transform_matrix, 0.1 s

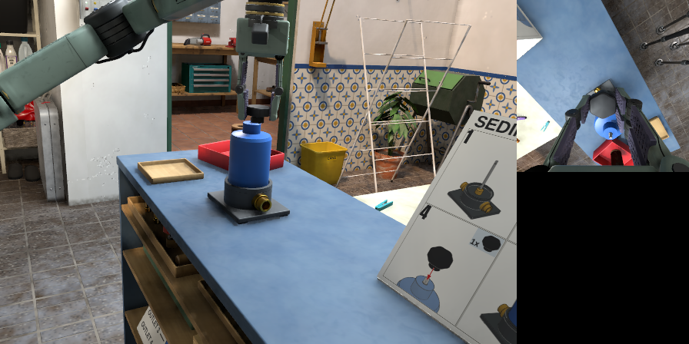R 626 -371 229, 0 -1 -100, -65 76 0, 39. Base. Camera 77 -919 371, 68 66 -32, 71 -70 7
matrix: -0.756 -0.654 -0.003 0.626 -0.654 0.756 -0.006 -0.371 0.007 -0.003 -1.000 0.229; gripper: 0.039
base: 0.000 0.000 0.000

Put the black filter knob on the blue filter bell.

matrix: -0.556 -0.831 -0.002 0.649 -0.831 0.556 0.001 -0.343 0.001 0.002 -1.000 0.238; gripper: 0.030
